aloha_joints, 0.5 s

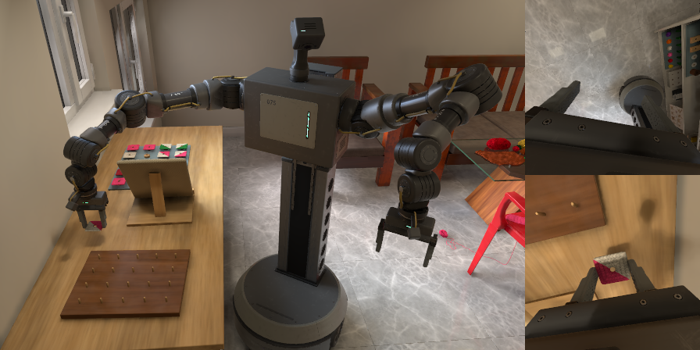R joints 92 39 -115 51 -73 16 73, 613 -493 80, 0 0 -100, 51 -86 0, 55. L joints -33 131 16 110 -55 23 136, 447 481 230, 0 0 -100, 0 -100 0, 110. Torso joints 717. Base. Camera 1340 531 947, -76 -40 -51, -47 88 1
[-0.581, 2.285, 0.277, 1.928, -0.967, 0.399, 2.366, 1.00, 1.611, 0.683, -2.008, 0.889, -1.266, 0.279, 1.281, 0.50, 0.717, 0.000, 0.000, 0.000]

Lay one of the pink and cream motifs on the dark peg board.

[-0.581, 2.284, 0.278, 1.932, -0.966, 0.397, 2.369, 1.00, 1.516, 0.245, -2.433, 0.356, -1.113, 0.778, 1.375, 0.37, 0.718, 0.000, 0.000, 0.000]
